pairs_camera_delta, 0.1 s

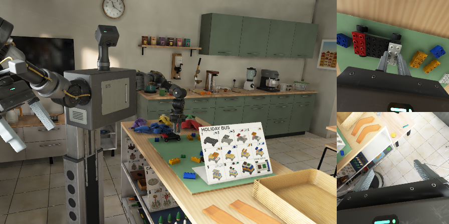R -303 50 580, 52 83 22, -8 31 -95, 110. L 64 140 1906, -5 97 25, 94 -5 34, 24. Base. Camera 702, 5 -97 -26

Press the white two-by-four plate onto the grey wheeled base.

R: position x=+0 y=+0 z=+0 | L: position x=+0 y=+0 z=+4 rotation rx=+0.7 ry=-0.5 rz=+0.1 grip=-24 | base forward=+0 left=+0 turn_left=+0.0
